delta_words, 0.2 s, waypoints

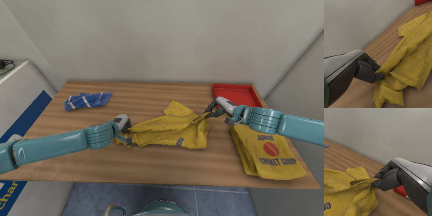R 202 458 353, -43 89 19, 0 -21 98, 0, tips 15 39 125, 22 49 125, 4 46 125. L -160 546 322, 9 99 12, -5 13 -99, 0, tips 16 -38 125, 22 -51 126, 5 -46 124. Base. Head 0 50. Camera 580, 0 77 64, 100 0 0

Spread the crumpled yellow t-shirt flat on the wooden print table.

Rt506537480i496474486m502489493 L right 0 tipaway 1t503472487i497515493m500502497 B500500500 E500499
